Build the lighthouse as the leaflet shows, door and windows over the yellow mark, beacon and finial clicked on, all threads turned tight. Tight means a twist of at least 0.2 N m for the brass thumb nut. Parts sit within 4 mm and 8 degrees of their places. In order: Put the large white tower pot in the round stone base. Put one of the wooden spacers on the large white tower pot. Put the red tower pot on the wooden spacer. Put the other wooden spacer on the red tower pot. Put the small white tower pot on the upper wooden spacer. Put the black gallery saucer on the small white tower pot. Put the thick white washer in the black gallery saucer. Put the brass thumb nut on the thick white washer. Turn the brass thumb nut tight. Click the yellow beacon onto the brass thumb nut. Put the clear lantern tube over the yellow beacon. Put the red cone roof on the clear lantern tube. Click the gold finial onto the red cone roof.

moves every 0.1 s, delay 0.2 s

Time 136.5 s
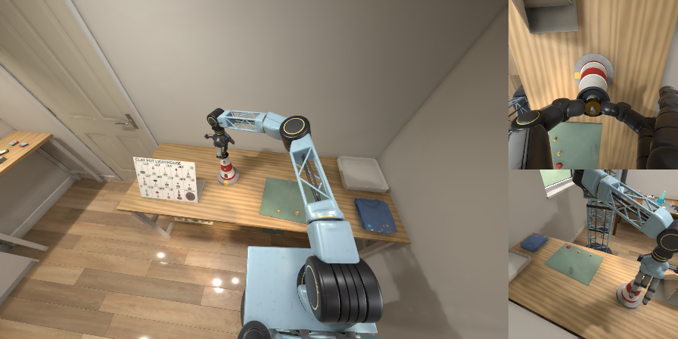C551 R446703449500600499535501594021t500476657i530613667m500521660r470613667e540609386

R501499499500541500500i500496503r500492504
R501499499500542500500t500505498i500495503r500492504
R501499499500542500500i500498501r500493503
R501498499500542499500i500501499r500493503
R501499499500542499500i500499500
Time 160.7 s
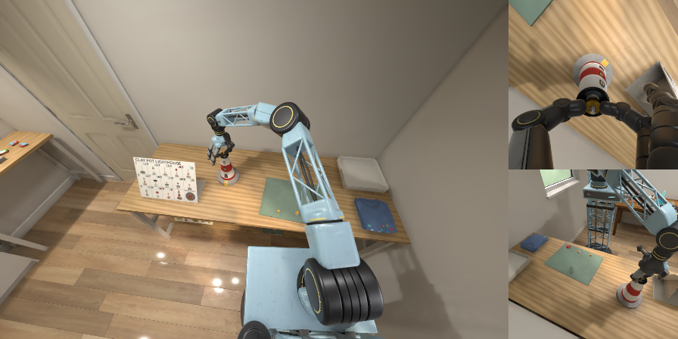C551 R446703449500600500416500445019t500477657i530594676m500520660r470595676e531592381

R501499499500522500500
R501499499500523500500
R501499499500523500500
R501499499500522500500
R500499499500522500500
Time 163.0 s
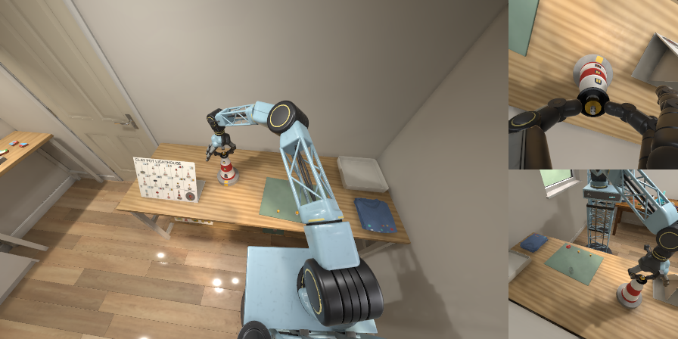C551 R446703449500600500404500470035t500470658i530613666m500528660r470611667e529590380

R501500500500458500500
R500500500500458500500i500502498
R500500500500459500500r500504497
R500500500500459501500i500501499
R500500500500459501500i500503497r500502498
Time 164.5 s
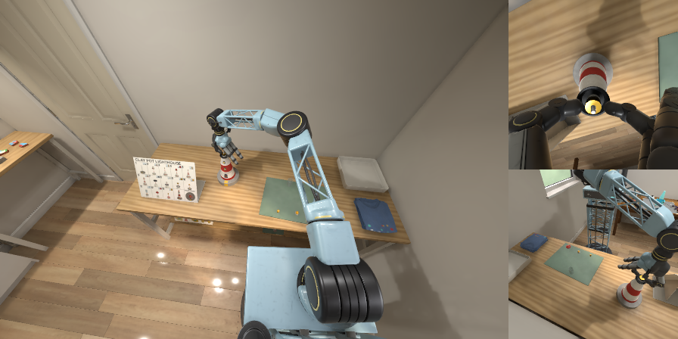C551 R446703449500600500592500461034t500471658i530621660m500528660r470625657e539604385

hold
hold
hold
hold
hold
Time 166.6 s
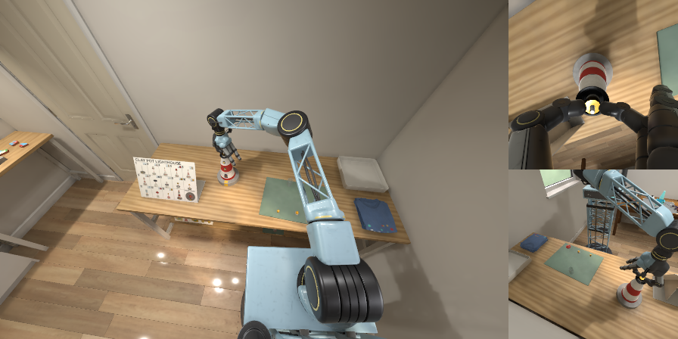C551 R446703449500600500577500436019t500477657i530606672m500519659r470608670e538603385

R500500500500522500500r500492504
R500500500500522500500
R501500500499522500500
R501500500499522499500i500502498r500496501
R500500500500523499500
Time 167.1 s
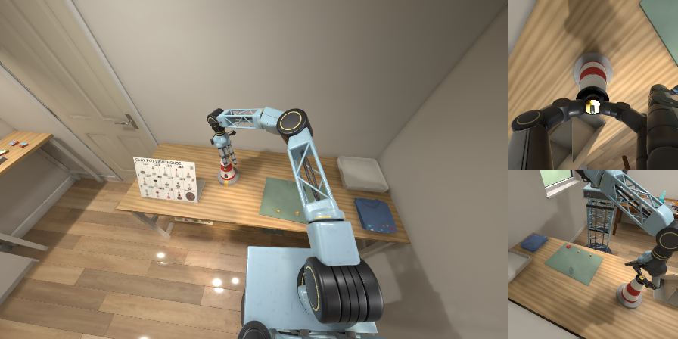C551 R446703449499600500545500411019t500477657i530605672m500519659r470598675e537601384

R501500500500523500500
R501500500500522500500
R501500500500522500500
R501500500500523500500
R501500500499522500500
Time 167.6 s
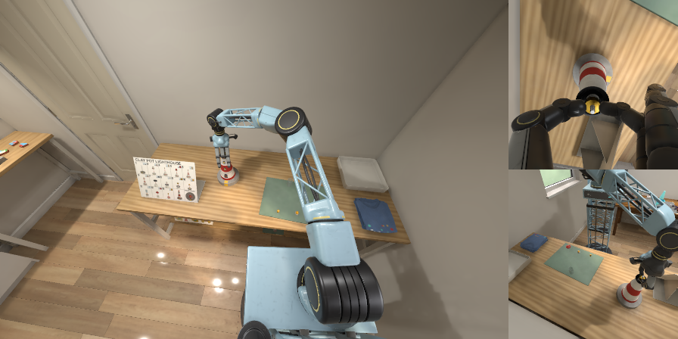C551 R446703449500600500504500400019t500477657i530601674m500519659r470594676e536598383

R500500500499517500500
R500501500500511500500
R501501500500508500500
R500500500500497500500
R500500500
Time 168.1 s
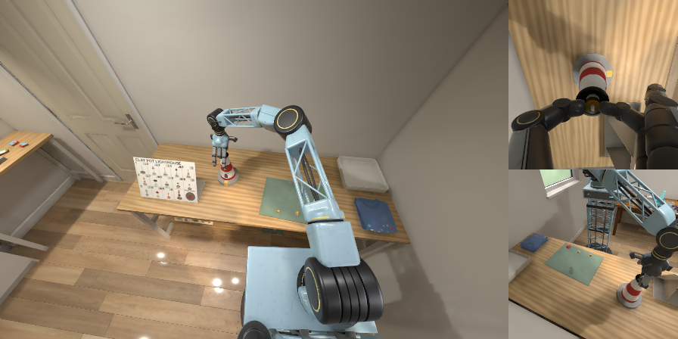C551 R446703449499600500477500403019t500477657i530601674m500519660r470594676e535597383

hold
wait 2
Rt500509496i500504498m500484492
Rt500501500i500501500m500498500
Rt500499500m500500501
Rm500501500
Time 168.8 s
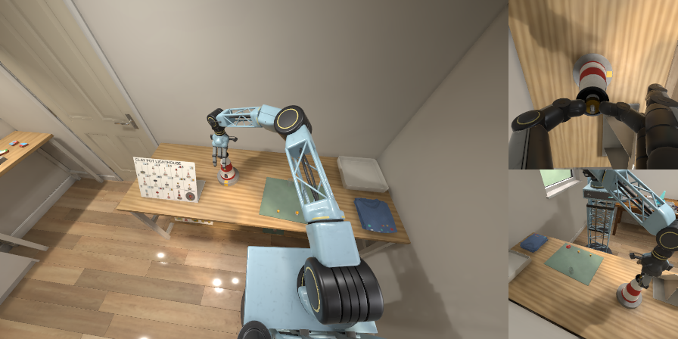C551 R446703449500600500482500402020t500477657i530603673m500520660r470594676e535597383

R500500500t500499500
R500499500t500499500m500500499
R500495500t500495500i500506497m500505499r500506498
R500489500t500491500i500508495m500509499r500518491
R501481500t500493501i500513492m500508500r500520489
R501476500t500497500i500516488m500504500r500518488
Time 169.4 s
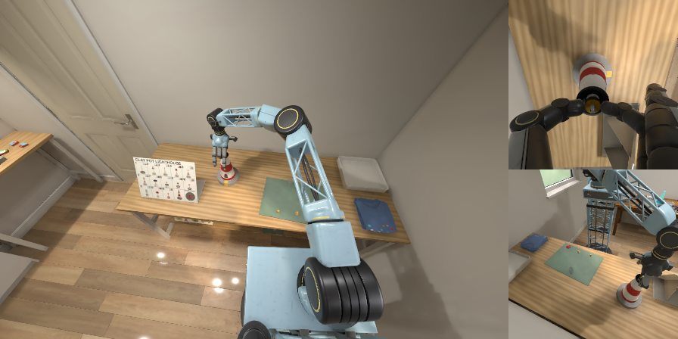C551 R446701449500600500482500402028t500473657i530603674m500524660r470598675e535596383

R500483500i500511492r500513490
Rt500501500m500499500r500509492
R500500500i500505496r500506495
Ri500505496
Ri500505496
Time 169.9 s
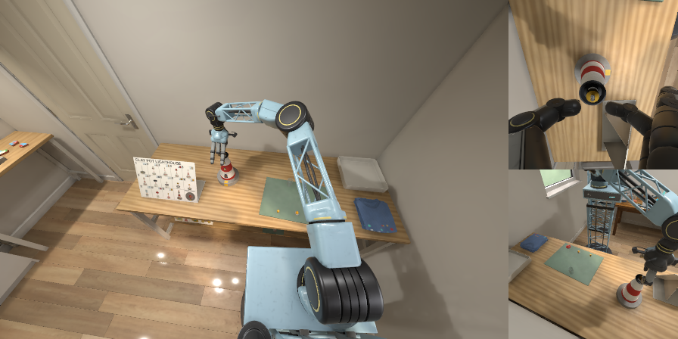C551 R446694449500600500482500402037t500469657i530617663m500529660r470622659e536592382

Ri500505495
Rt500498503m500503503
Rt500486513m500516513
Rt500464520m500538519
Rt500451516m500546515
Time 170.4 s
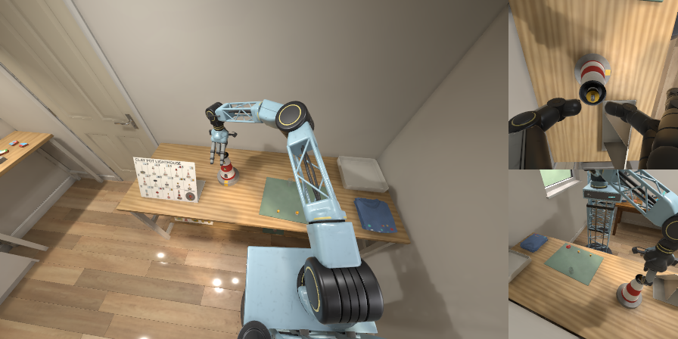C551 R446694449500600500482500402040t500468659i530623658m500531662r470624657e536592382

Rt500457506m500538505
Rt500475500m500525499
Rt500485497
hold
hold
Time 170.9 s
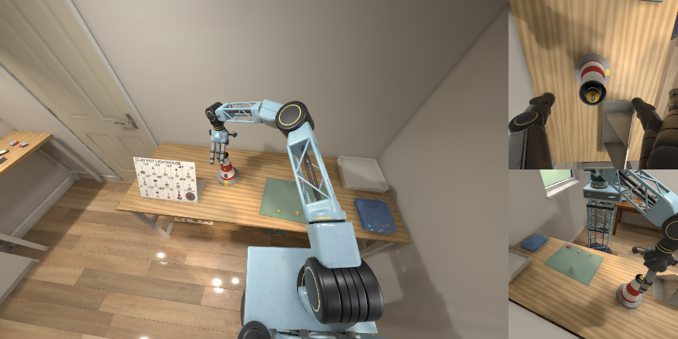C551 R446694449500600500482500402152t500413678i530624657m500588679r470624657e536592382

R502491499t500502500m500497500
R505482497t500506500m500493500
R517482489500499500500t500509500m500491500
R531490480499498499500t500510499m500490499
R543500474499496498500t500509499m500490499
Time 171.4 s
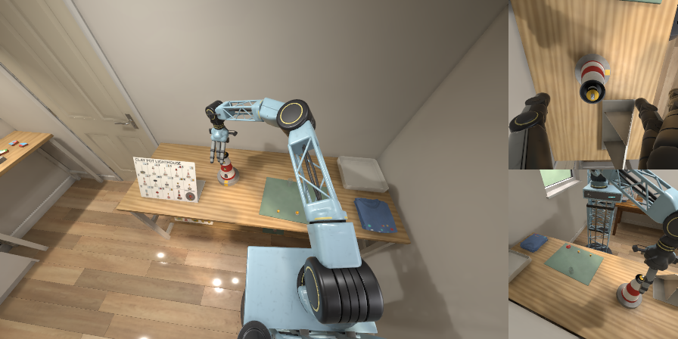C551 R448689448500600500482500402149t500413677i530624657m500585679r470624657e540587381

R549509469499493497500t500508499m500490499
R551515467499490496500t500507500m500490500
R551517467498488494500t500507500m500490500
R550519467498488494500t500507500m500489500
R549520468499488494500t500507500m500489500
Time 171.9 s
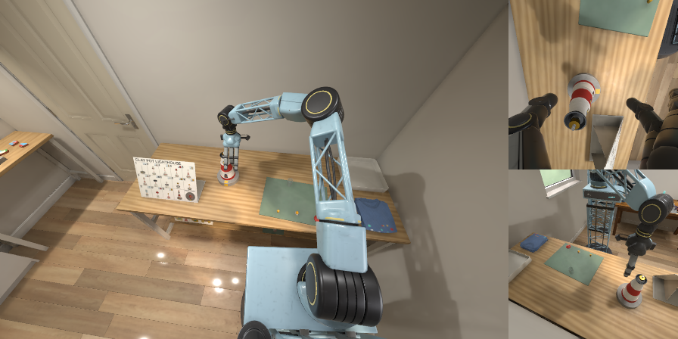C551 R469692435504600501493501400122t500425676i530624657m500570678r470624657e558577378

R550520468499488493500t500508499m500489500
R549520468500488494500t500508499m500489500
R549521468500488494500t500509500m500489500e524490490
R549520468500489494500t500509500m500488500e523491490
R549520468500489494500t500509500m500488500e520491490
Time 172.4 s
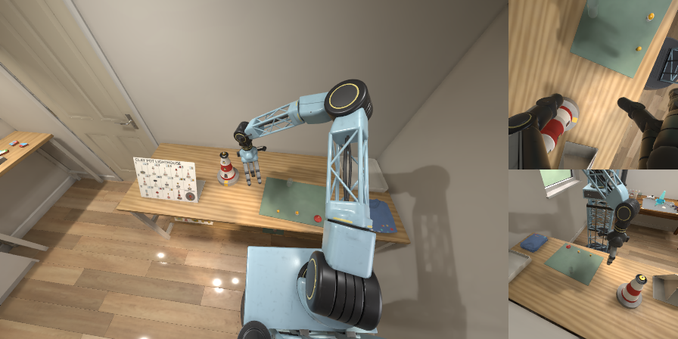C551 R500704416516599504518501402091t500436676i530624657m500551678r470624657e576568371

R549520468501488494500t500509500m500488500e518489489
R549520468502488494500t500509500m500489500e516491490
R549520467502488494500t500510500m500495500e515493491
R549520468502488494500t500511500m500496500e515495492
R549521468502489494500t500512500e515498493
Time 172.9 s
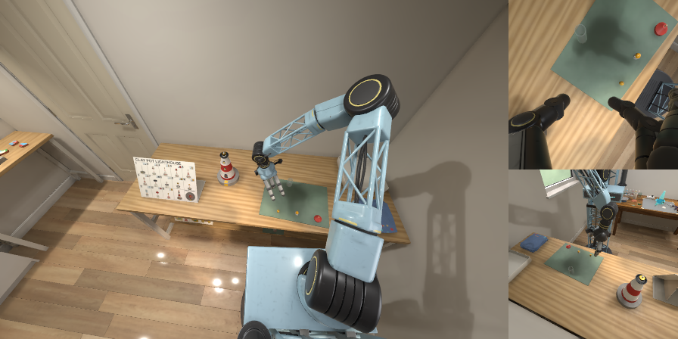C551 R527715399524596511540500408062t500449676i530624657m500534678r470624657e586563365

R549522467502489495500t500512500m500498500e517502494
R548522467502489495500t500502499m500495499e520507496
R546522469503490495500t500510498i500496503m500482495r500496504e524512498
R543522472503492496500t500502500i500501500m500501500r500501500e526517498
R536520477501495498500t500504501i500501499m500506502e525518497
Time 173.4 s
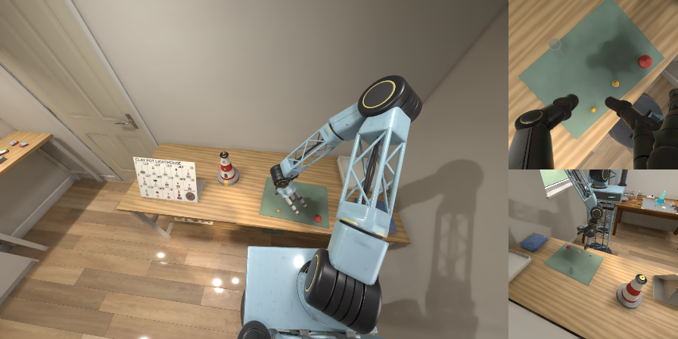C551 R553726383530593521559500419044t500462675i530624657m500529677r470624657e597566363

R527518482500497499500
R516516490
R507514494500500499500m500501500
R503509497
R501504499
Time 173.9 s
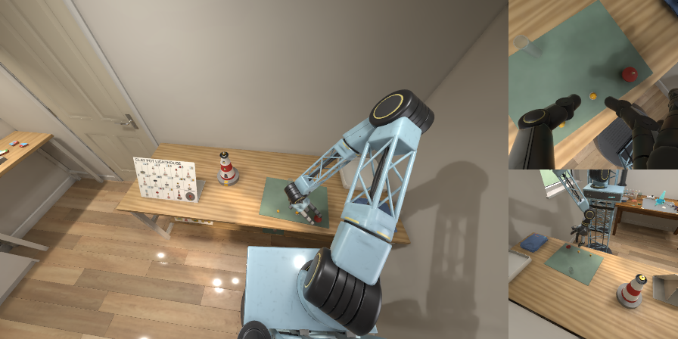C551 R568737373530592526565500424041t500466676i530624657m500531678r470624658e606574363

R501501500
hold
hold
hold
R500508500
R499518499
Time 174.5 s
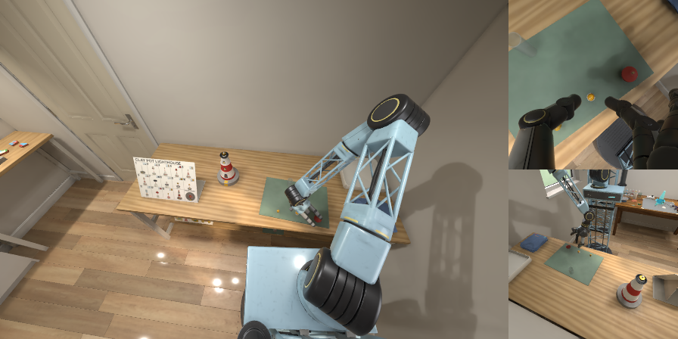C551 R569738373531592525565499424041t500466676i530624657m500531678r470624658e607576363

R499528500
R499534499
R499534499
R499530499
R500522499
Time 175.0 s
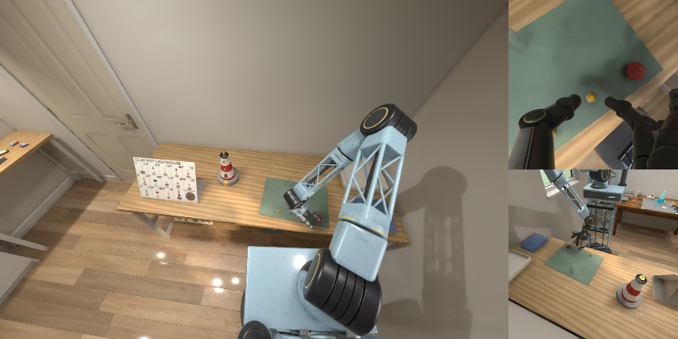C551 R568751373531592525565499424041t500466676i530624657m500531678r470624658e607592369

R500515499
R500509500
R500505500
hold
hold
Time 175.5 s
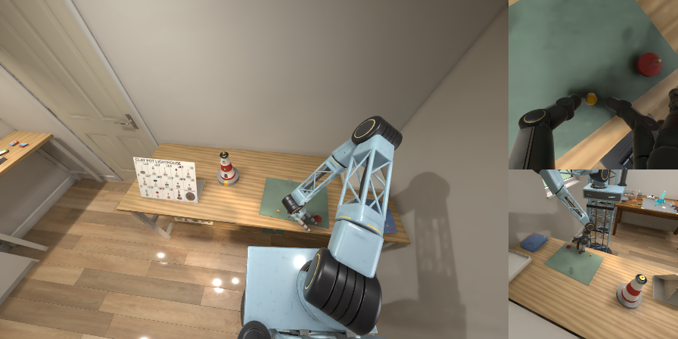C551 R568761373531592525565499424041t500466676i530624657m500531678r470624658e607600371

hold
Rt500504500m500496500
Rt500505500m500495500
Rt500505500m500495500
Rt500505500m500495500
Rt500505500m500495500
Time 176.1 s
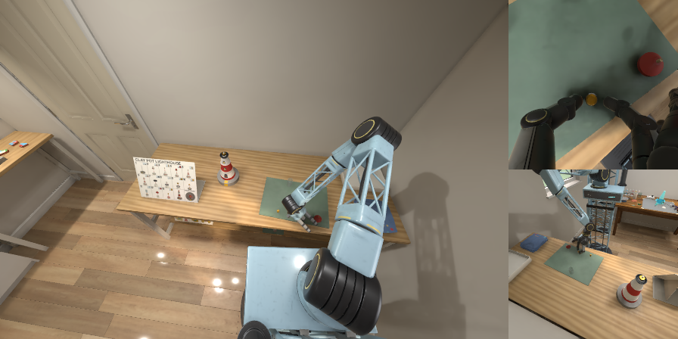C551 R568761373531592525565499424033t500471676i530624657m500527678r470624658e607600371

Rt500505500m500495500
Rt500505500m500495500
Rt500505500m500495500
Rt500505500m500495500
Rt500501500m500499500
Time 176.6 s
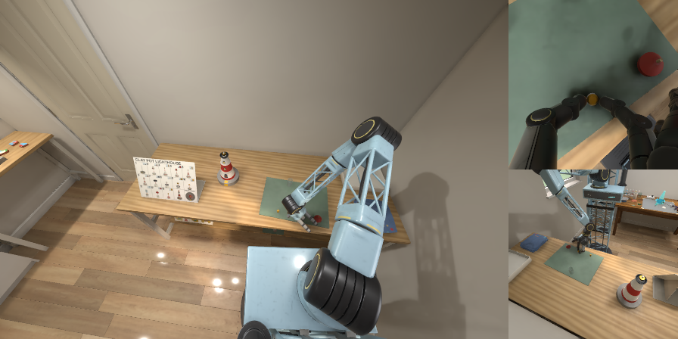C551 R568761373531592525565499424019t500477676i530624657m500520678r470624658e607600371

Rt500508497i500498502m500487495r500499500
Rt500517493i500496504m500474488r500496504
Rt500523489i500493506m500465481r500493506
Ri500492506m500467482r500492506
R500498500t500523490i500492506m500466483r500492506
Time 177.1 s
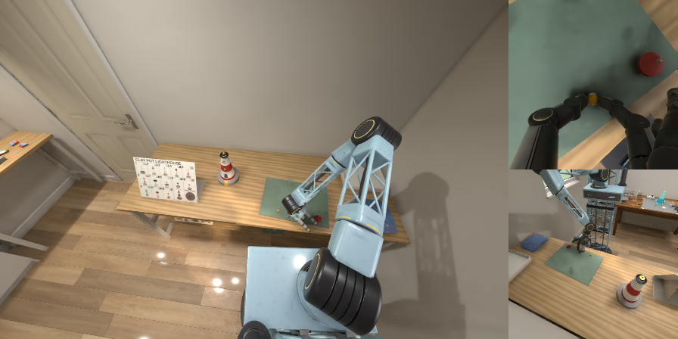C551 R568761373531592525565499424014t500480676i530622659m500517678r470619662e607600371

R499490500i500492506m500466482r500493505
R496481502500499500500i500492505r500493505e499482496
R488472508i500492505
R477467514500498500500i500492505r500497502
R465465521500494500500i500492505r500500499
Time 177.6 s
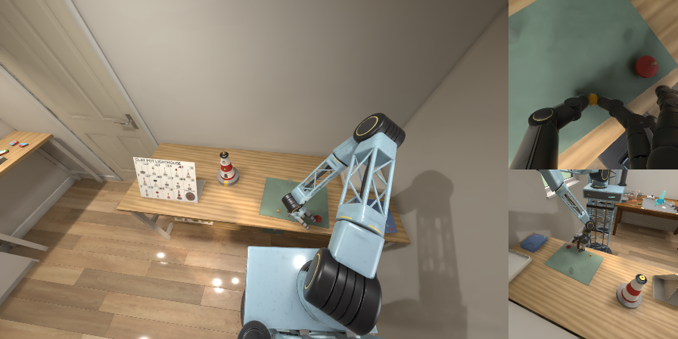C551 R566754374531592526565500424013t500480675i530608669m500517677r470608670e606593370

R457465526500490500500i500492504r500501499
R454467528500488500500i500492504r500498501
R452470528500486500500i500494503r500494503e467472500
R451472529500485500500
R451473530500484501500
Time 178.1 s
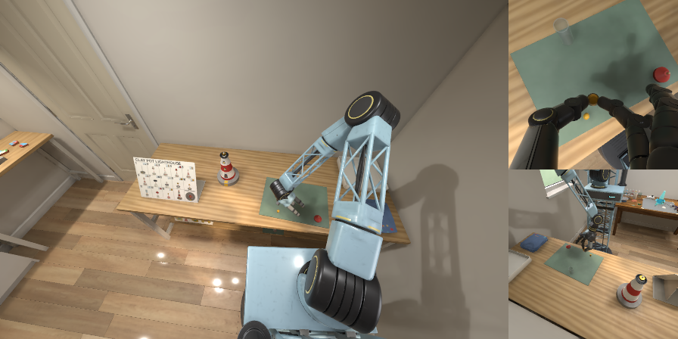C551 R543735387526591531578499438013t500480675i530596675m500517677r470604672e588574371

R451473530500484501500r500495502
R451473530500485501500
R451474530500485500500r500495502e476483496
R451474530500485500500
R452474529500485501500
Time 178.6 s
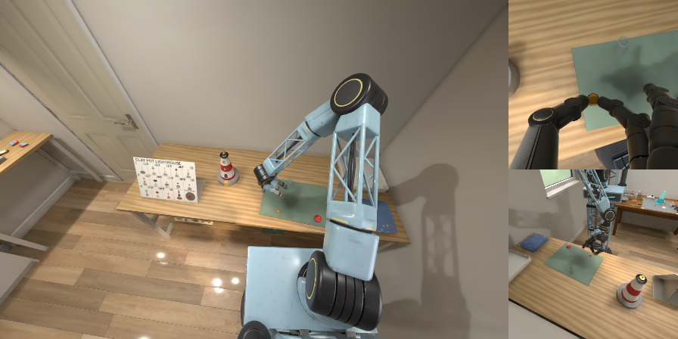C551 R516721403515592537593499463013t500480675i530595676m500517677r470597675e572562369

R451473530501484501500
R451473529501484501500
R451473530500485501500e485495499
R451473530500485501500e488499501
R452474530500485501500e488503503
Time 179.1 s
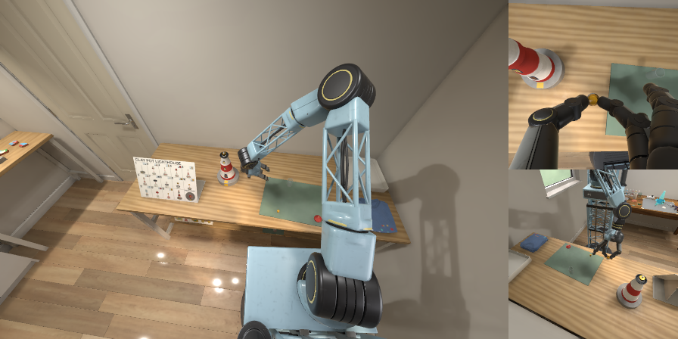C551 R489706419504592540600500491013t500480675i530595676m500517677r470595676e561557367

R451474530500484501500
R452475530500485501500
R453476529501487501500
R457479526501490501500
R464484521501494501500
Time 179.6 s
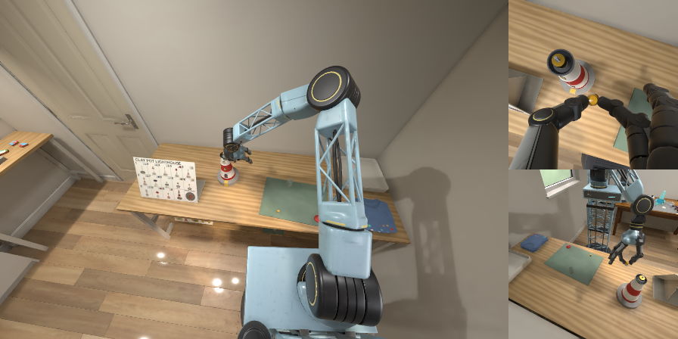C551 R462693434493592539598500518013t500480675i530595676m500517677r470595676e553561370

R473489516501497501500
R482496512
R488501508
R494504503500500500500
R498504501
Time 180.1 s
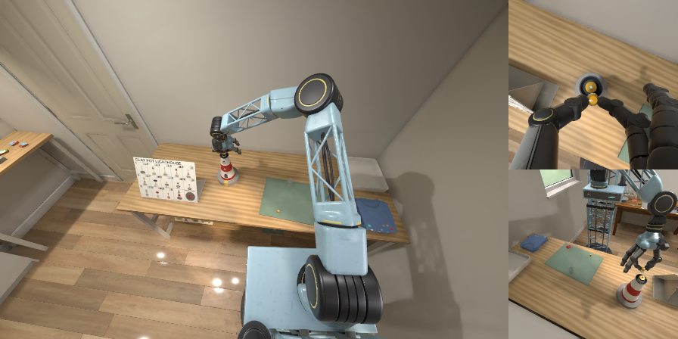C551 R448688442490592539597500524013t500480675i530595676m500517677r470595676e546567373

hold
hold
hold
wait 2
R500500501
R500501503
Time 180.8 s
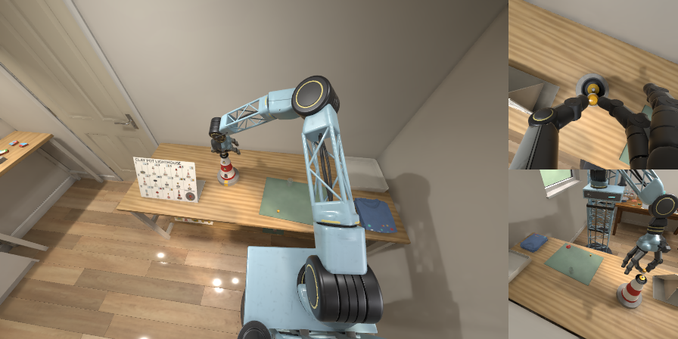C551 R448689443490592539597500524013t500480675i530595676m500517677r470595676e545567373

R499501504
R499501505
R499500505
R500501505
R500501505
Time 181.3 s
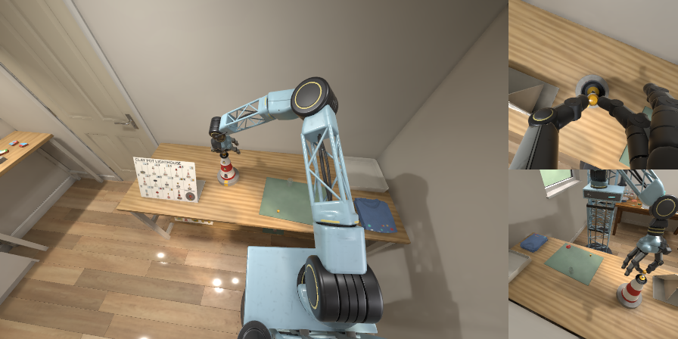C551 R447690445490592539597500524013t500480675i530595676m500517677r470595676e545569374

R499502504
R499503503
R500504502
R500504502
R500504501
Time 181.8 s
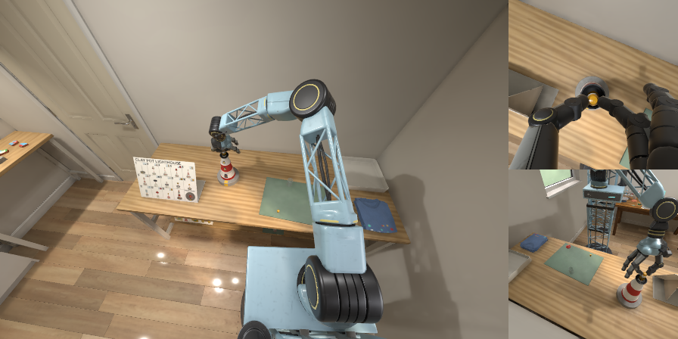C551 R447691447490592539597500524013t500480675i530595676m500517677r470595676e544571375

R500505500
R500505500
R500505500
R500505499
R500500500
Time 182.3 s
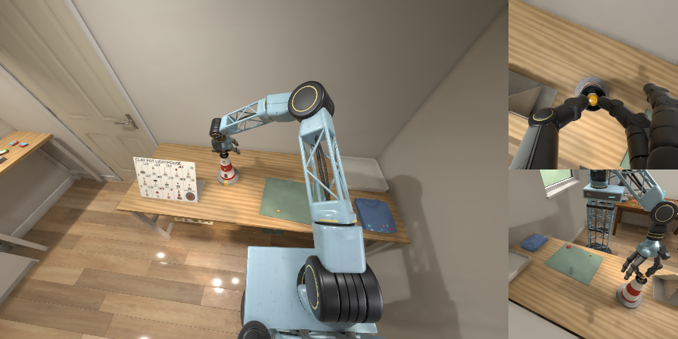C551 R447693447490592539597500524013t500480675i530595676m500517677r470595676e544572375

R500499500
hold
hold
hold
hold
